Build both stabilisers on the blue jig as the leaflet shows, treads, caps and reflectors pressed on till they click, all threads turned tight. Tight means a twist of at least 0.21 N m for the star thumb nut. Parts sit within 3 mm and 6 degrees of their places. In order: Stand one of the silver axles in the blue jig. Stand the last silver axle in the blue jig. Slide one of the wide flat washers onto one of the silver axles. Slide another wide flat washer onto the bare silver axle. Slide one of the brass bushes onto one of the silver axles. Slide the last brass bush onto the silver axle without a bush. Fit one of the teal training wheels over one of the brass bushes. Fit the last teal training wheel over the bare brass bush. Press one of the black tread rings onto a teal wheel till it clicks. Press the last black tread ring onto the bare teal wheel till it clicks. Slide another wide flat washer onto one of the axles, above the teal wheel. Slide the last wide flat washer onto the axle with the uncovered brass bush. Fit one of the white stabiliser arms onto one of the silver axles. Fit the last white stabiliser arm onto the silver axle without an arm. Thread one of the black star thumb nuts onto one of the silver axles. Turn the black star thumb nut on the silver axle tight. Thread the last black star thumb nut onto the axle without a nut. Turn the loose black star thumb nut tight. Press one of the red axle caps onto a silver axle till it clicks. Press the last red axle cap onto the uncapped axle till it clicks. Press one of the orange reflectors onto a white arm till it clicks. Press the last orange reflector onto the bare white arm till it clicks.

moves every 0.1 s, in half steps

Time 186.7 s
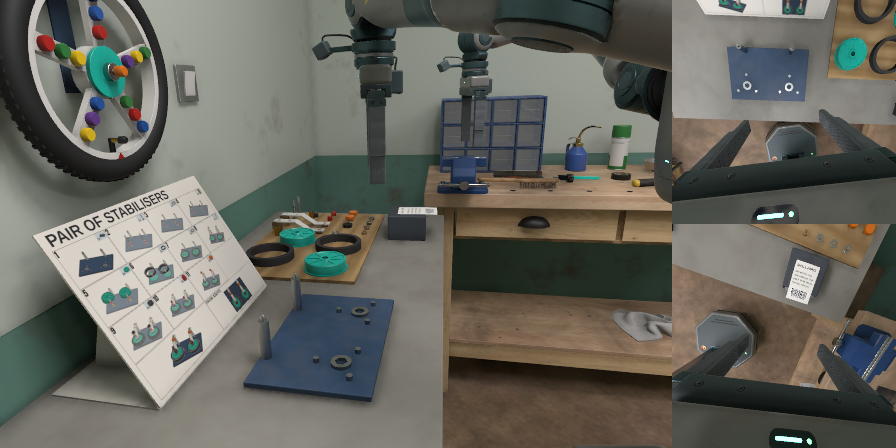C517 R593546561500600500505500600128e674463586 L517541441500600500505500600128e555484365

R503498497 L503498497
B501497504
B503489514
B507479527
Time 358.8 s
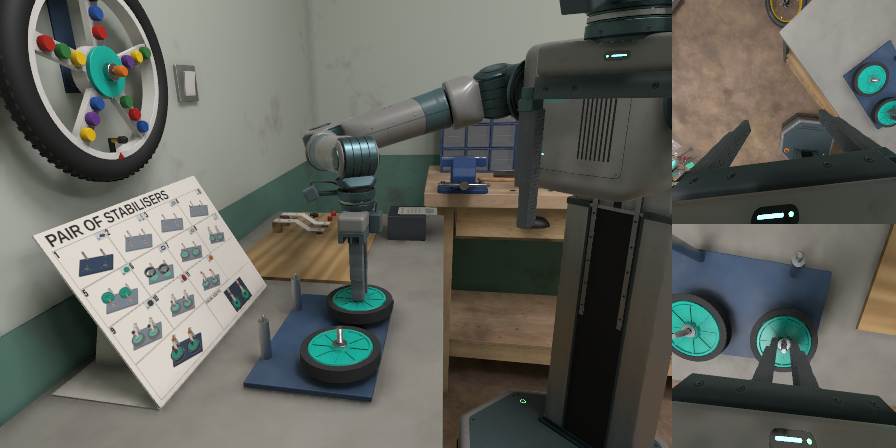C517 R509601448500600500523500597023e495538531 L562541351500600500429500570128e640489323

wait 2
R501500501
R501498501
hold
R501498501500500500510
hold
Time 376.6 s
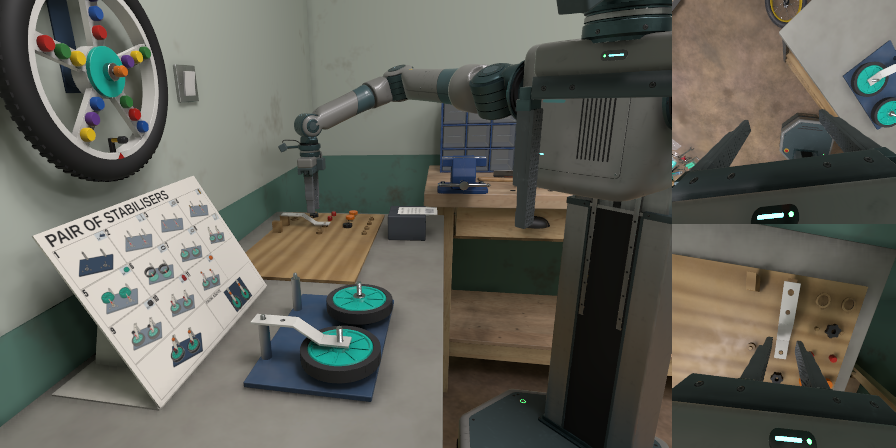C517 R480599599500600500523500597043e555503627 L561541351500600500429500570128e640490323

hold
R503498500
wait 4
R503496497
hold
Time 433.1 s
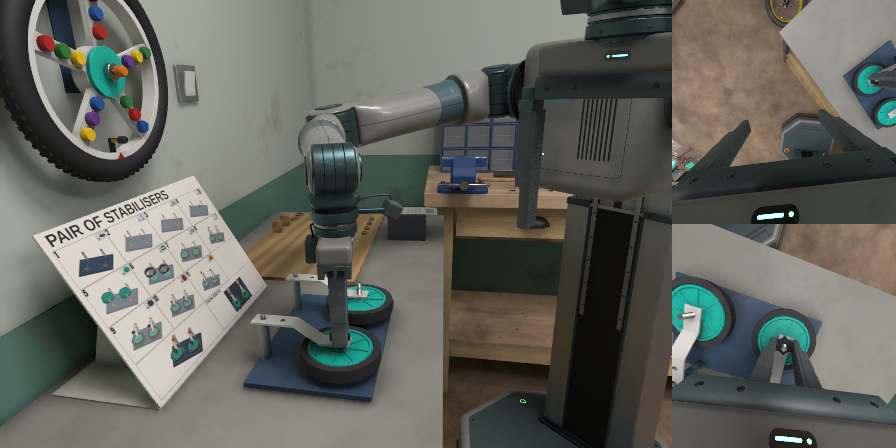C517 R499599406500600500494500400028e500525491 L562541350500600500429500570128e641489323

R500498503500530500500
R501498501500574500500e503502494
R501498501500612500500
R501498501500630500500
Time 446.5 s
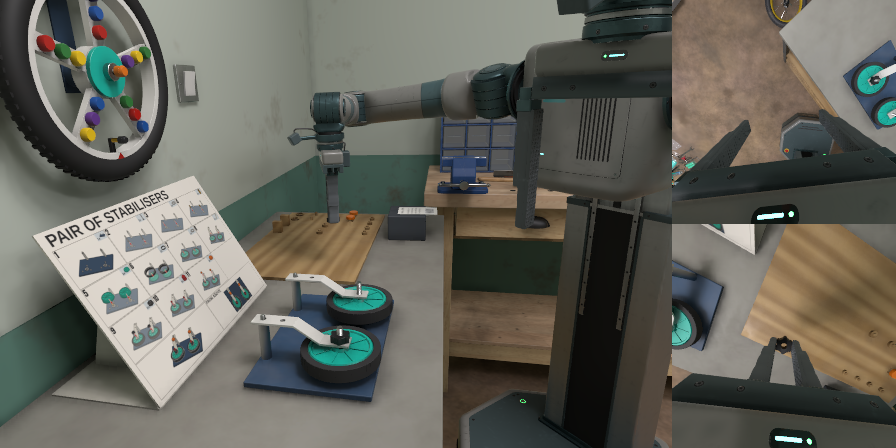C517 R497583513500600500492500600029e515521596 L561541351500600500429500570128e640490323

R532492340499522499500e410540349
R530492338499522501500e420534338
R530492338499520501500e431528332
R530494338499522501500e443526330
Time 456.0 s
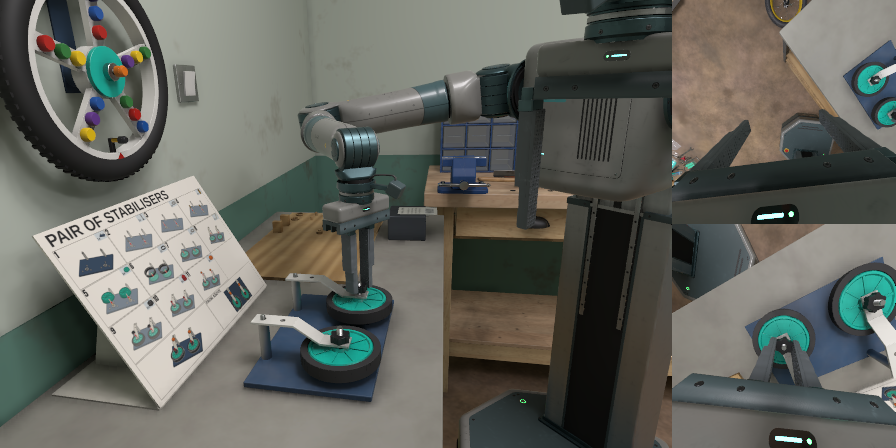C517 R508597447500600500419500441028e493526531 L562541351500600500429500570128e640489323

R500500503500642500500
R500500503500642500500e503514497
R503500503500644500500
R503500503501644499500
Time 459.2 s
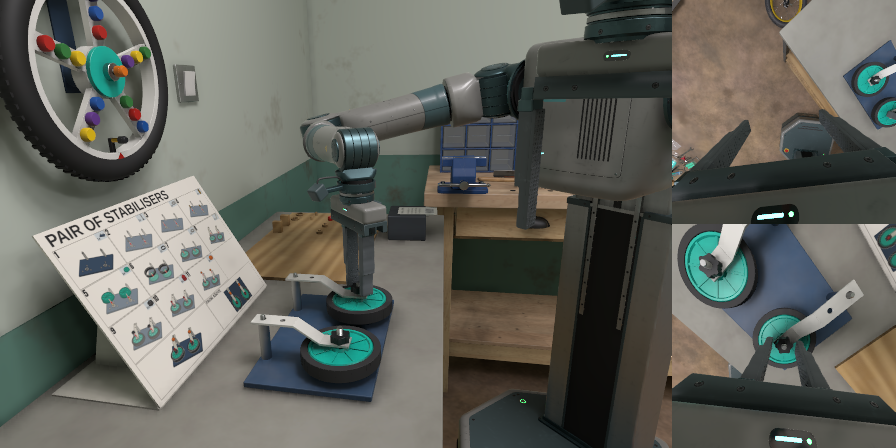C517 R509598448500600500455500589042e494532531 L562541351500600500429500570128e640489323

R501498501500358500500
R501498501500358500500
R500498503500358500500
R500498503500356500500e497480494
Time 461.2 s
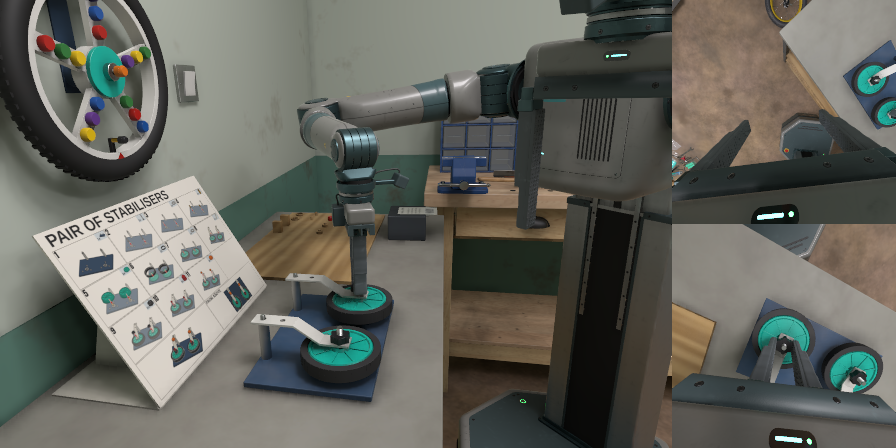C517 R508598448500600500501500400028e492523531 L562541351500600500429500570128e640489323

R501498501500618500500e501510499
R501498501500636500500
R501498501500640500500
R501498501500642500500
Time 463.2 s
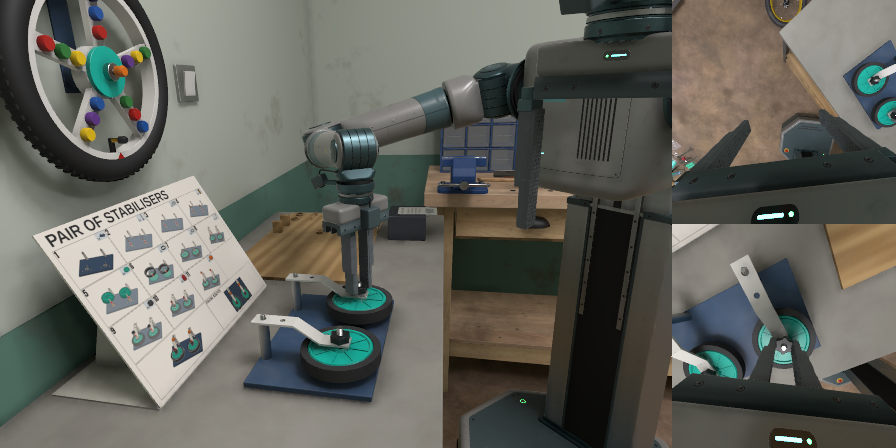C517 R508598448500600500576500565028e495538531 L562541351500600500429500570128e641489323

hold
hold
hold
hold
R501498501500500500514
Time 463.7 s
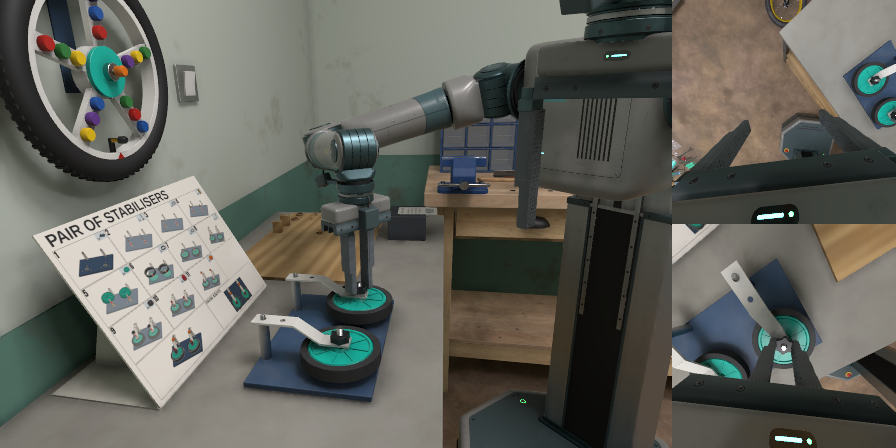C517 R508598448500600500580500560028e495538531 L562541351500600500429500570128e641489323

hold
hold
hold
R501498501499482501500
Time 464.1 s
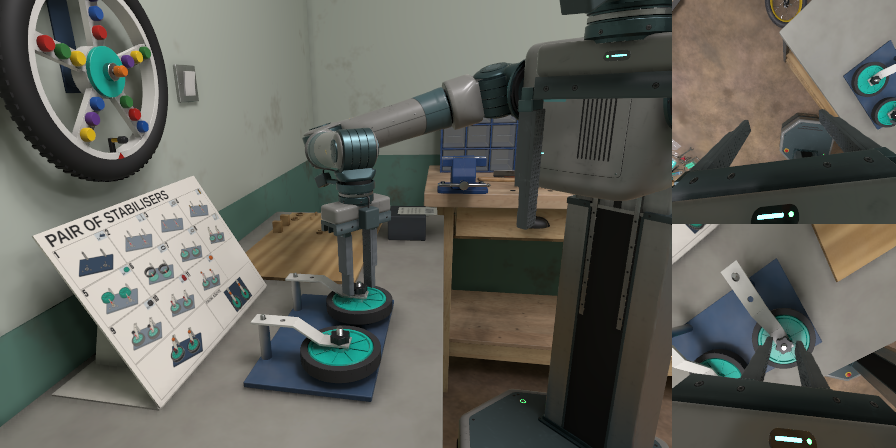C517 R508598448500600500580500560042e495538531 L562541351500600500429500570128e641489323

R501498501499440501500
R501498501500396500500
R503498503500370500500e494478500
R502498504500360500500
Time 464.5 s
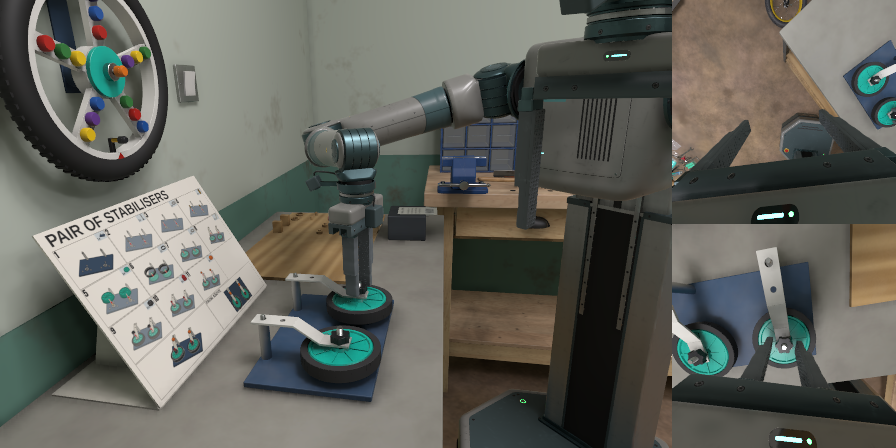C517 R508598447500600500543500590042e495536531 L562541351500600500429500570128e640489323

R500498503500358500500
R500498503500358500500
R501500501501358499500e495478493
R501498501500358500500
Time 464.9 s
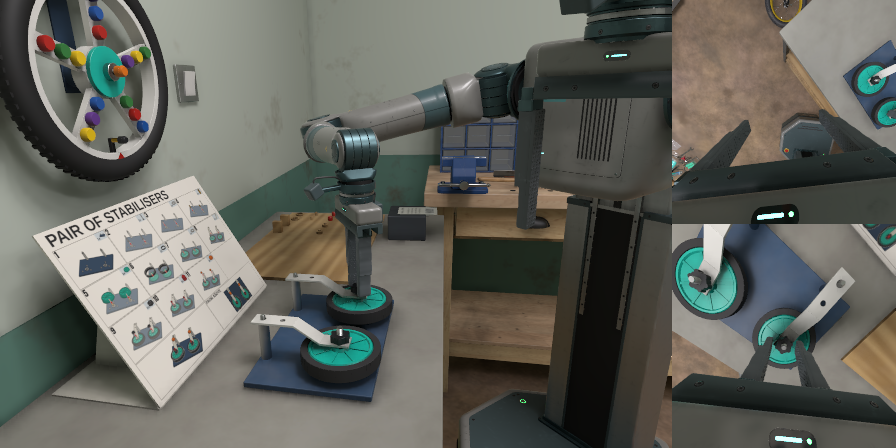C517 R508598448500600500471500596042e494533531 L562541351500600500429500570128e640489323

R501498501500356500500
R501498501500356500500
R501498501500358500500
R501498501500358500500e497482494
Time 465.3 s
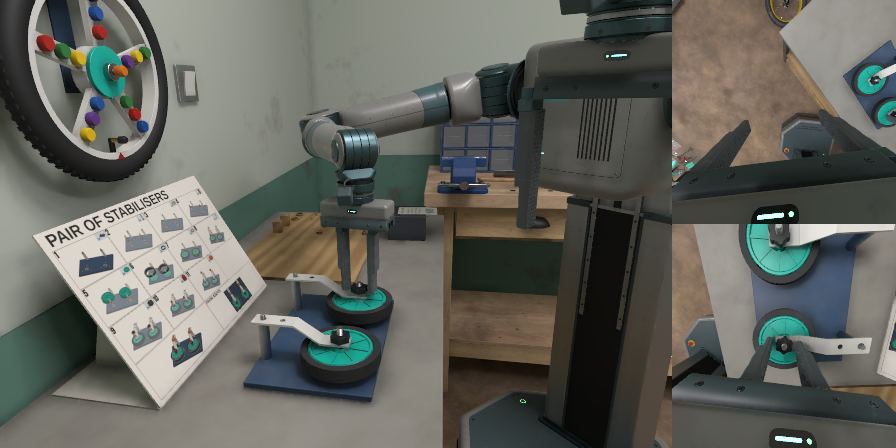C517 R508598448500600500409500541042e493529531 L562541351500600500429500570128e640489323

R501498501500358500500
R500498503500356500500
R500498503500358500500
R500498503500358500500e497482497
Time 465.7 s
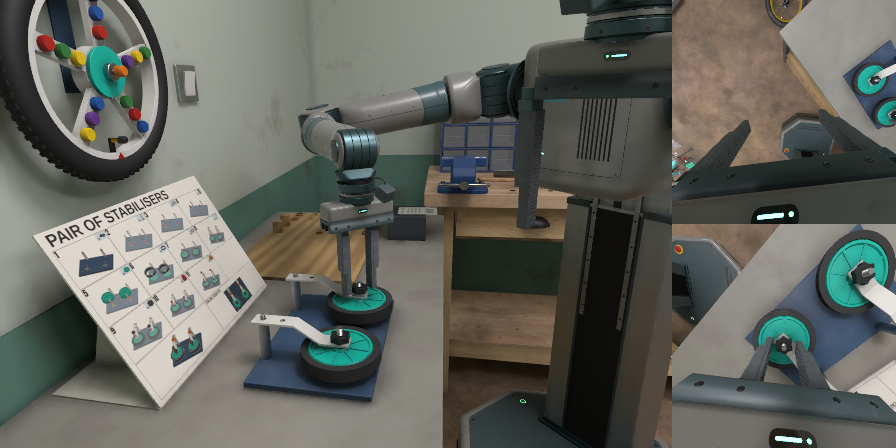C517 R508598448500600500414500449042e493527531 L562541351500600500429500570128e640489323

R501498501500358500500
R501498501500356500500
R501498501500370500500
R501498501500396500500
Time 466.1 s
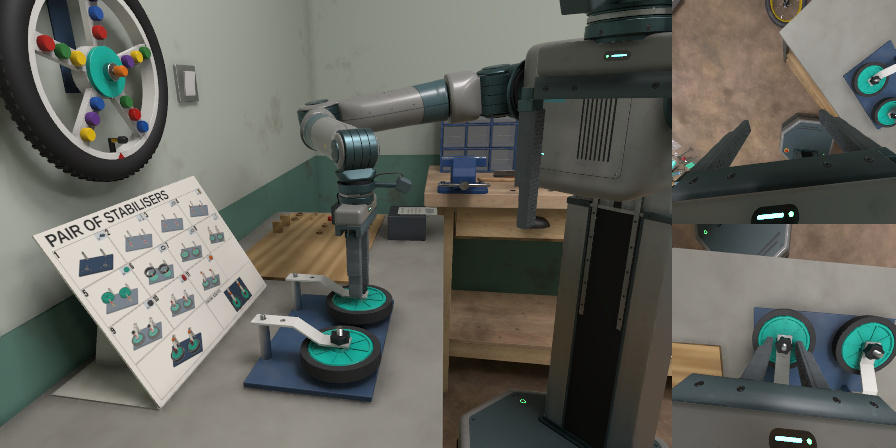C517 R508598448500600501480501402042e492524531 L562541351500600500429500570128e640489323

R501498501499428499500
hold
R500498503500484500460
R500498503499496501460
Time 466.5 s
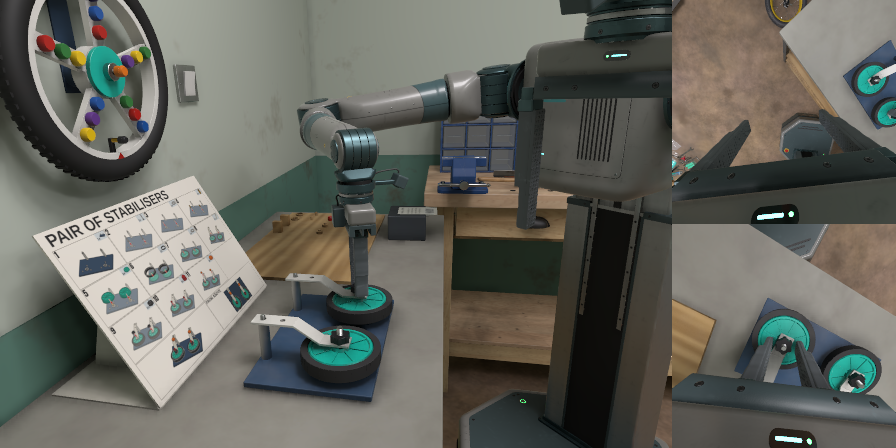C517 R509598448500600500511500401034e492523531 L562541351500600500429500570128e640489323

R501498501499500501466
hold
R501498501500522500500
R501498501500566500500e500502500
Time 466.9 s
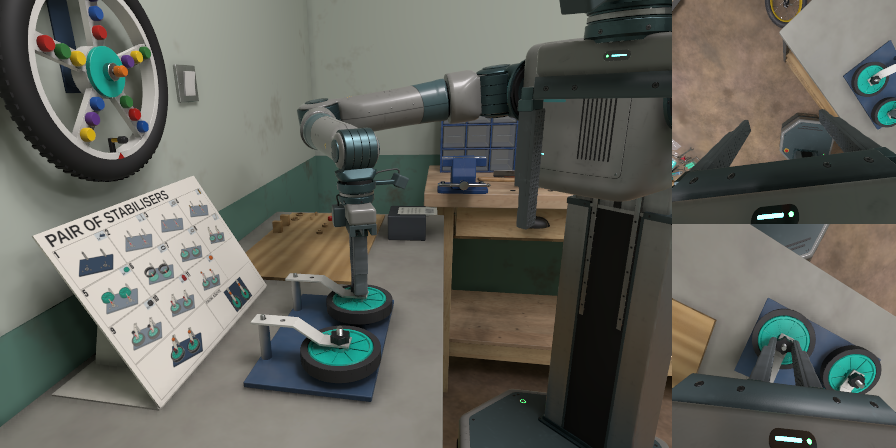C517 R509598448500600500509500400029e492523531 L562541351500600500429500570128e640489323

R501498501500608500500
R501498501500632500500
R501498501500640500500
R500498503500642500500e503516497
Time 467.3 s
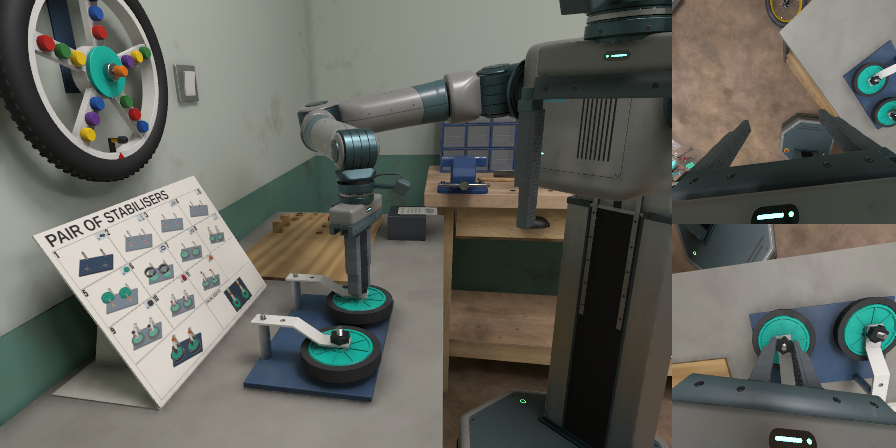C517 R509598448500600500452500412029e493525531 L562541351500600500429500570128e641489323

R500498503500642500500
R500498503500642500500
R501498501500642500500e503514494
R501498501500642500500
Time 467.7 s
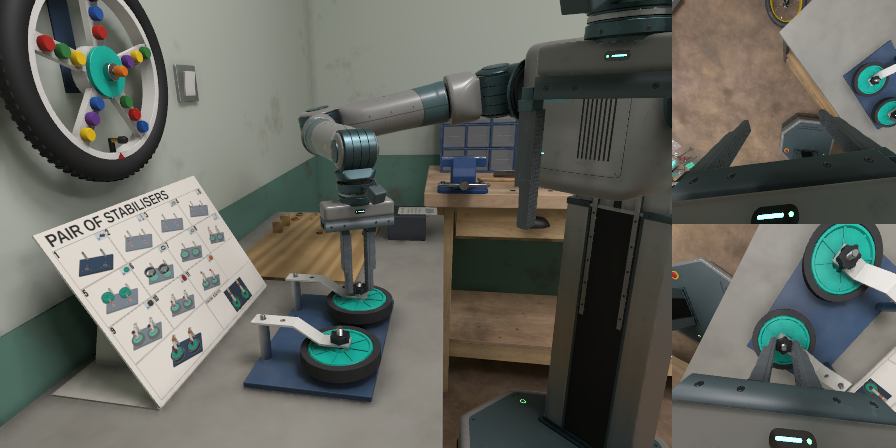C517 R508598447500600500401500488029e493528531 L562541351500600500429500570128e641489323

R501498501500644500500
R503498503500644500500
R503498503500644500500e503516497
R503498503501642499500
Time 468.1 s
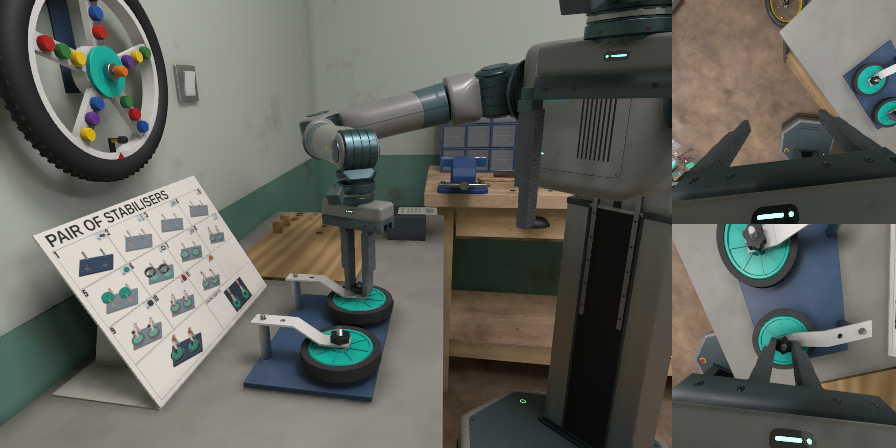C517 R508598447499600500426500567029e493531531 L562541351500600500429500570128e641489323

R503498503500642497500
R503498503500642497500
R503498503500644500500
R503498503500644500500e504520498
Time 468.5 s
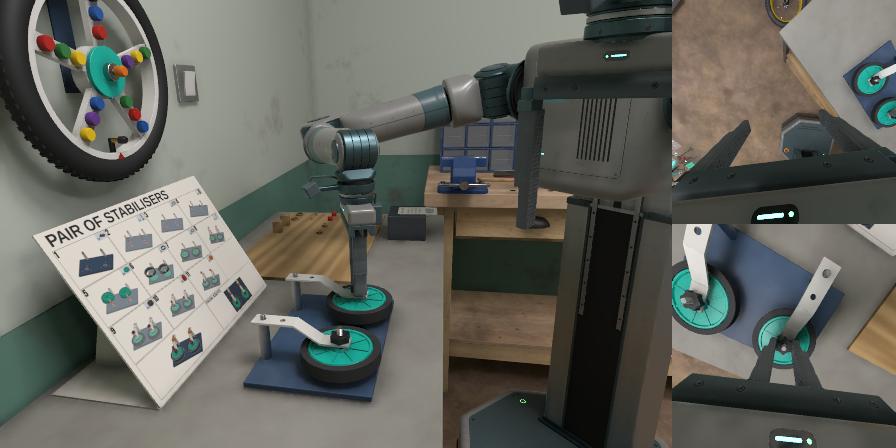C517 R508598448500600500490500600029e494534531 L562541351500600500429500570128e641489323

R503498503499644499500
R503498503499628499500
R503498503499602499500
R503498500500568500500
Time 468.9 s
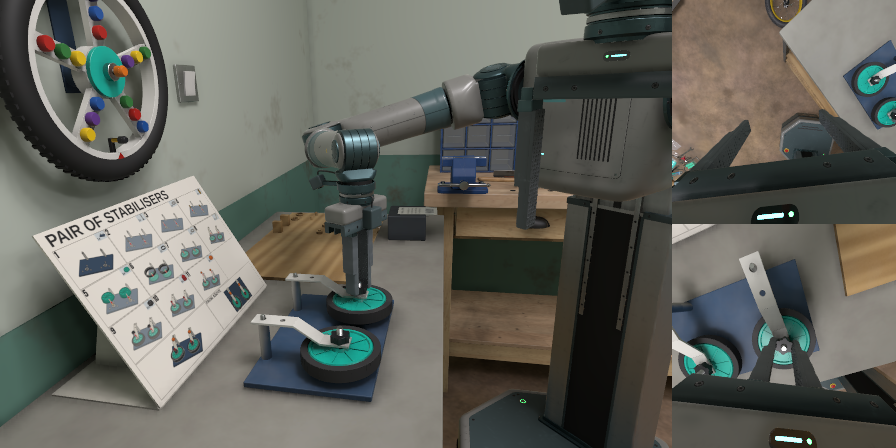C517 R508598448499600500570500571029e495538531 L562541351500600500429500570128e641489323

hold
hold
R501498501499504499500
hold
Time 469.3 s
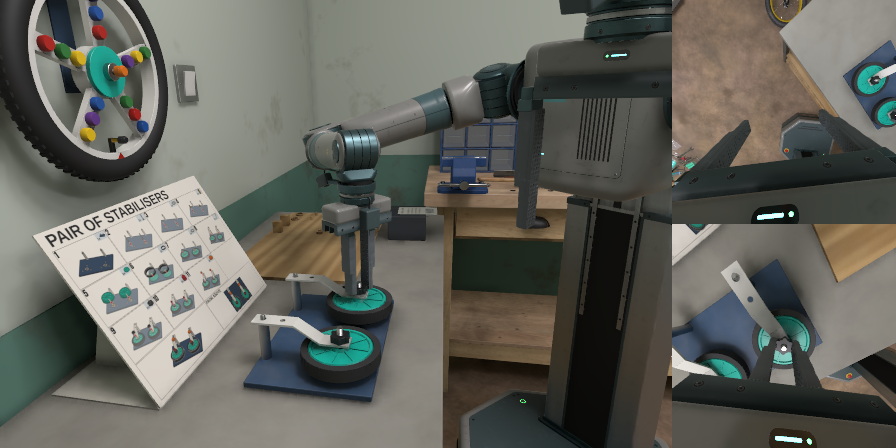C517 R508598448499600500580500560029e495539531 L562541351500600500429500570128e640489323

hold
R503498500500500500513
hold
hold
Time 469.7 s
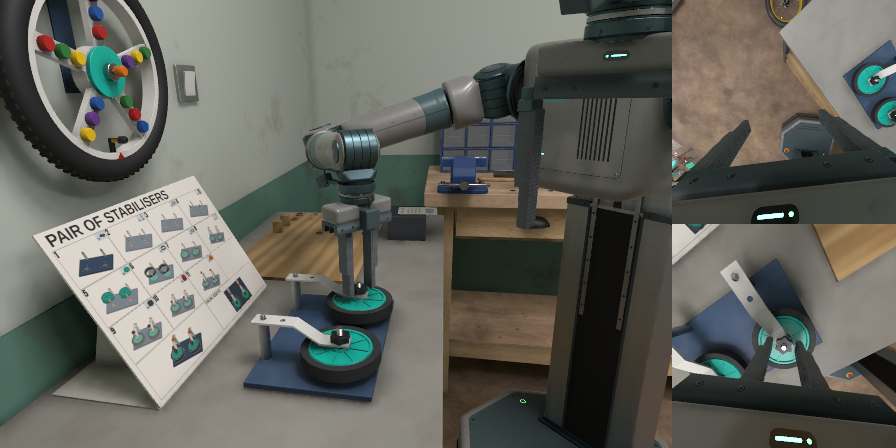C517 R508598448500600500580500560042e495539531 L562541351500600500429500570128e640489323

hold
R500498503499492499500
R500498503499452499500
R500498503500408500500e496482499
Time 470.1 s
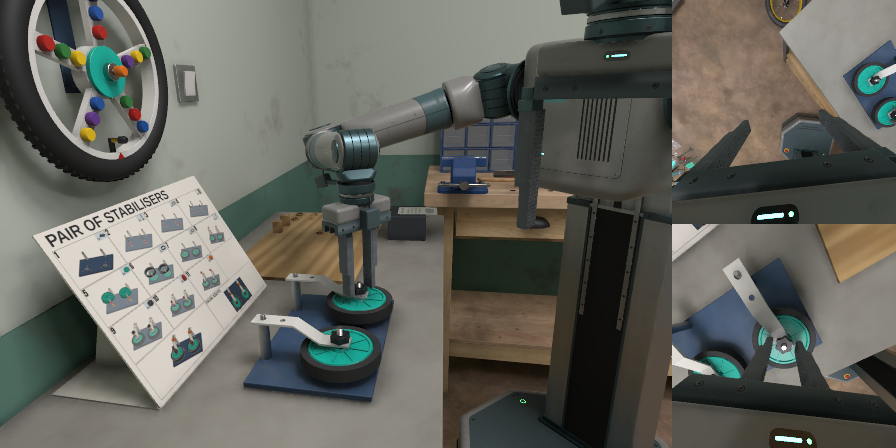C517 R508598448500600500575500566042e495538531 L562541351500600500429500570128e640489323

R500498503500376500500
R501498501500362500500
R501498501500358500500
R501498501500358500500e494476497
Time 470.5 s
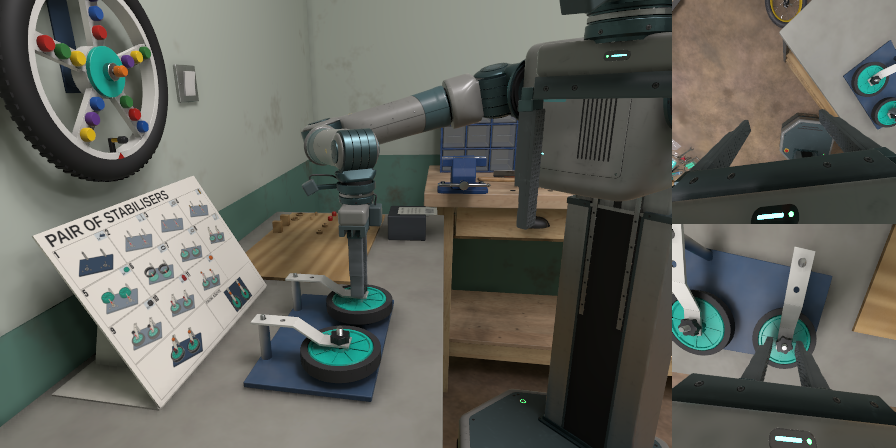C517 R508598447500600500519500598042e494535531 L562541351500600500429500570128e640489323

R502498504500358500500
R502498504500358500500
R500498503500356500500
R501498501500356500500
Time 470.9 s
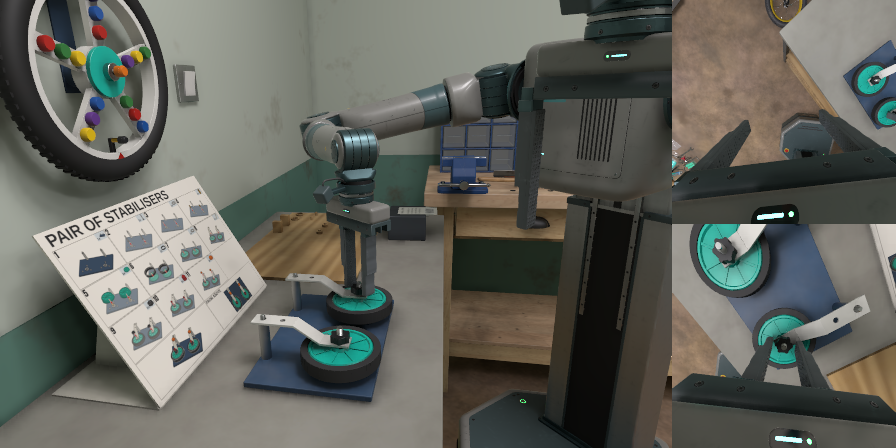C517 R508598448500600500439500579042e493531532 L562541351500600500429500570128e640489323

R501498501500356500500e496476496
R501498501500358500500
R501498501500358500500
R501498501500358500500
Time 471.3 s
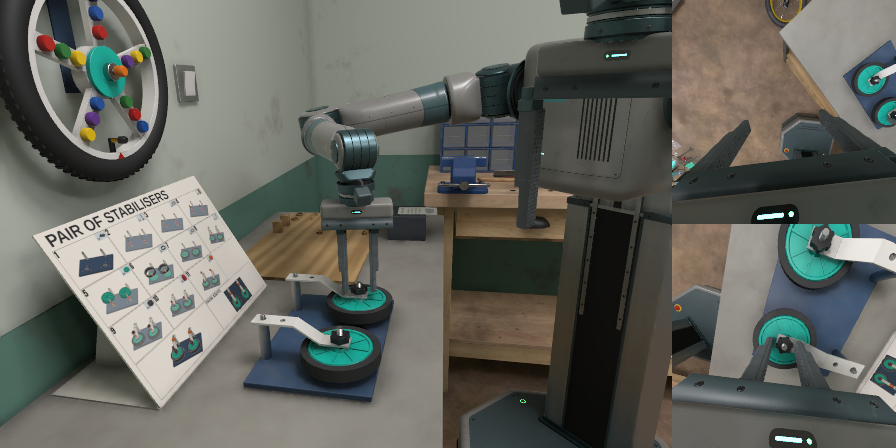C517 R509598448500600500400500506042e493528531 L562541351500600500429500570128e640489323

R501498501500358500500
R501500501500358500500
R501500501500358500500e497482497
R501498501499356501500
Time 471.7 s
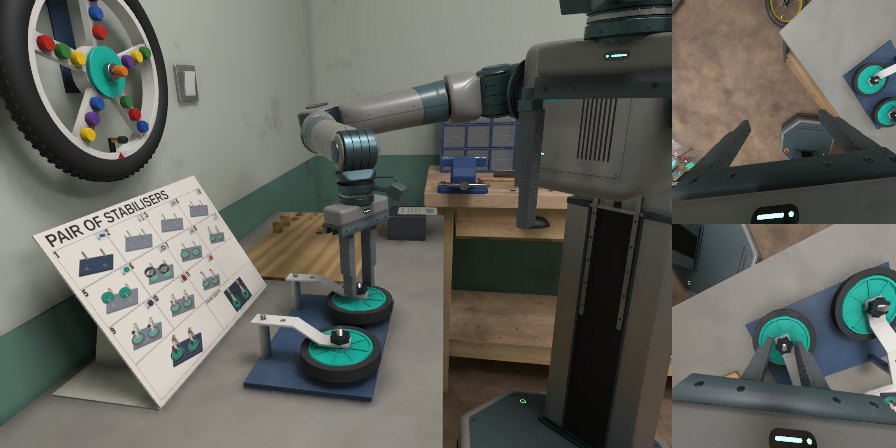C517 R509598448500600501437501422042e493525531 L562541351500600500429500570128e640489323

R500496503499362501500
R500498503500386500500
R500498503500418500500
R501498501500454500500
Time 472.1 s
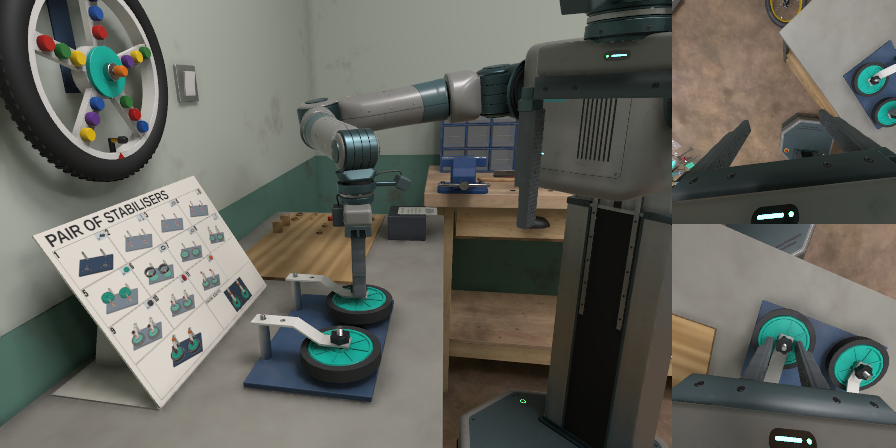C517 R508598448500600500502500400042e492523531 L562541351500600500429500570128e640489323

R501498501500480500460
hold
hold
hold
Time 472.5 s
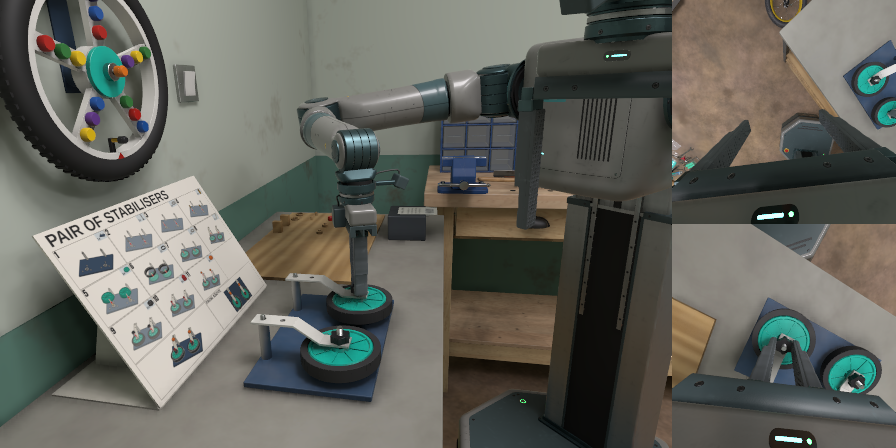C517 R508598448500600500511500401028e492523530 L562541351500600500429500570128e640489323

R501498501500510500500
R501498501500552500500
R501498501500596500500e500508503
R501498501500626500500
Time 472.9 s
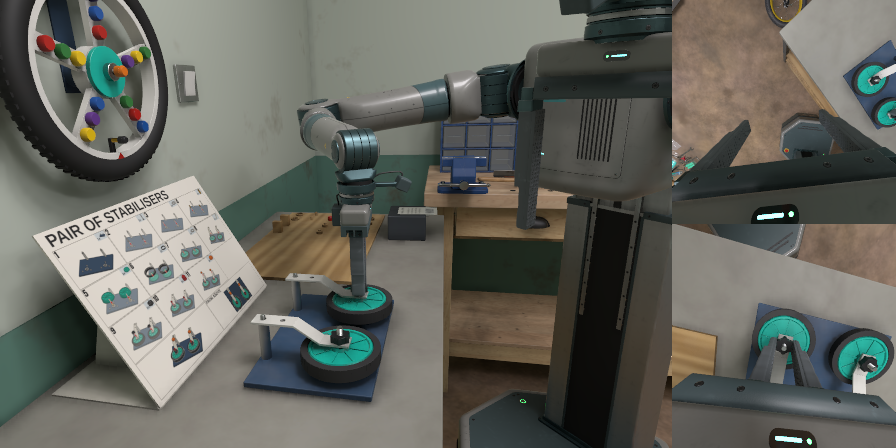C517 R508598448500600500477500403028e492524531 L562541351500600500429500570128e640489323

R501498501500638500500
R501498501500642500500
R501498501500644500500e503516497
R501498501500644500500
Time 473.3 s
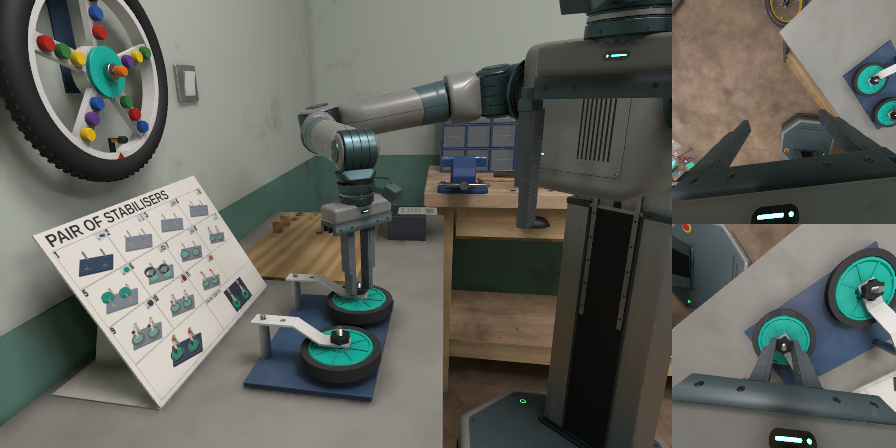C517 R508598448500600500412500452028e493526531 L562541351500600500429500570128e641489323

R501498501500642500500
R501498501500642500500
R503498503500642500500e503516500
R503498503500644500500
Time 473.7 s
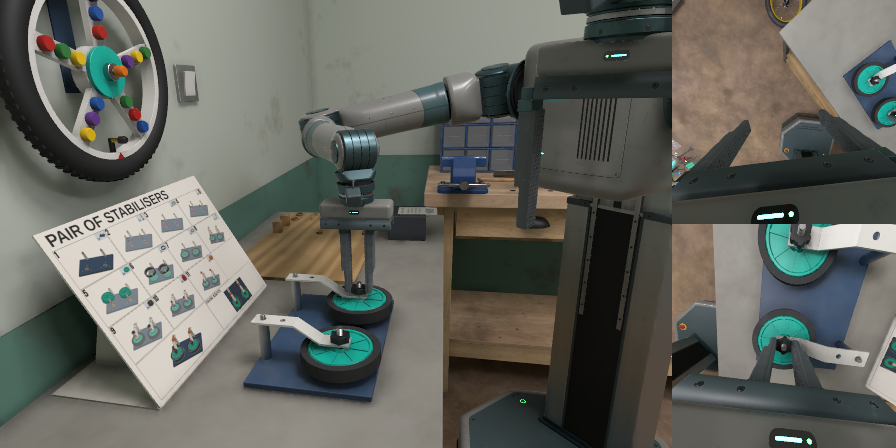C517 R508598447500600500403500524028e493529531 L562541351500600500429500570128e641489323

R503498503500644500500
R503498503500644500500
R503498503500642500500e503518500
R503498503500642500500
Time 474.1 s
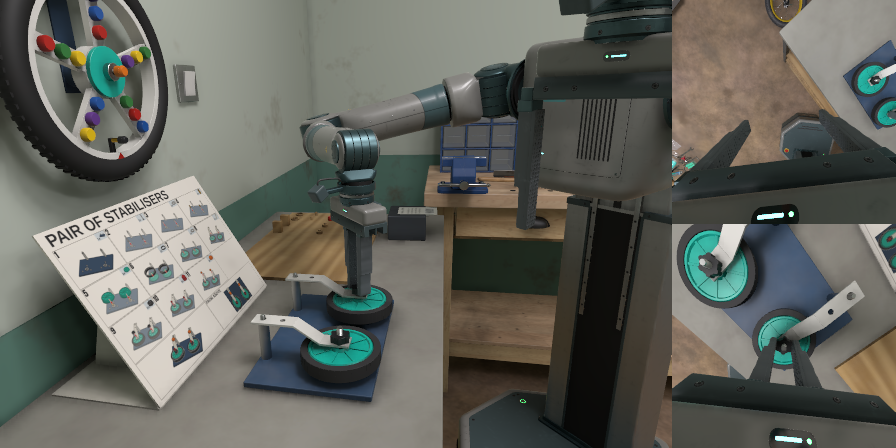C517 R508598448499600500464500593028e494532531 L562541351500600500429500570128e641489323

R503498503499642499500
R503498503499642499500
R503498503499644499500e506522500
R501498501499636499500
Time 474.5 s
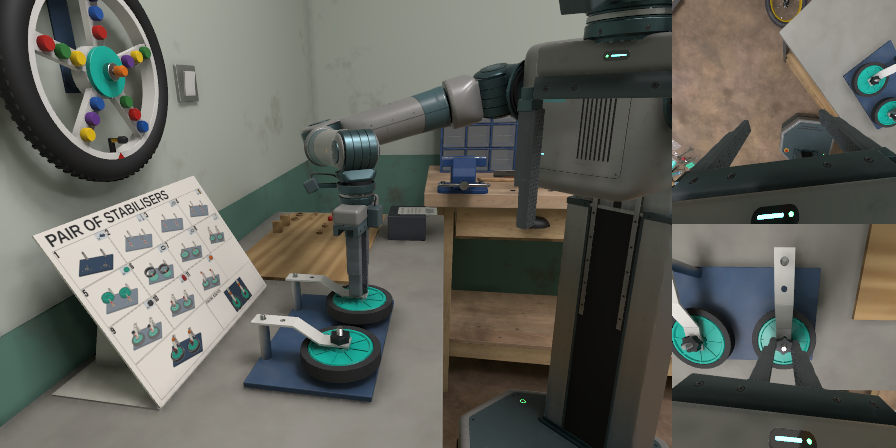C517 R508598448499600500536500593028e495536531 L562541351500600500429500570128e641489323

R501498501500610500500
R501498501501578499500
R501498501500544500500
hold
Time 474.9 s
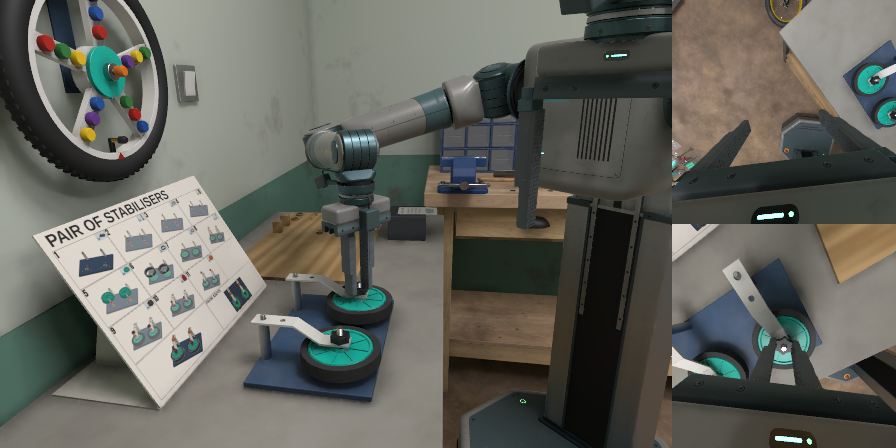C517 R508598448500600500579500562028e495538531 L562541351500600500429500570128e641489323

hold
hold
hold
R501498501500500500514
hold
